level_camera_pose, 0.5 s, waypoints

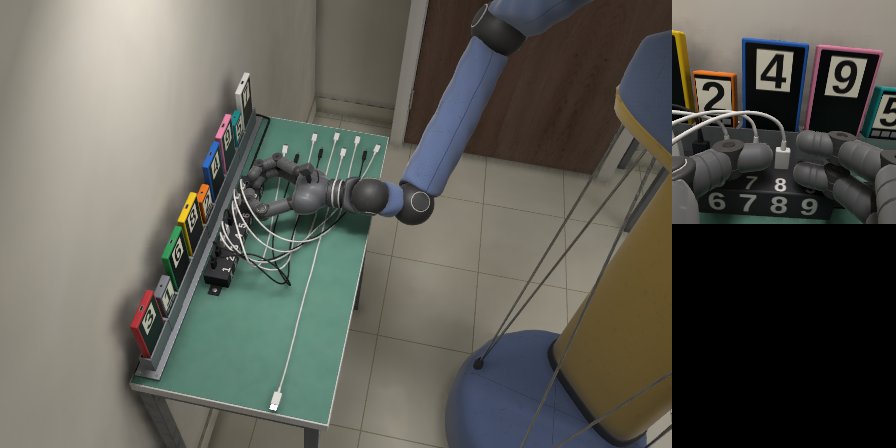R -144 1028 885, -97 15 21, 20 -3 98, 19, tips 0 -22 159, 15 20 160, -15 20 160. Base. Camera 1889, 3 79 61, 100 -4 0
R464757471403515521520497598019t500500500i500500500m500500500 B500500500

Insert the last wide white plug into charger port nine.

R474747466404528494492494600019i500501500
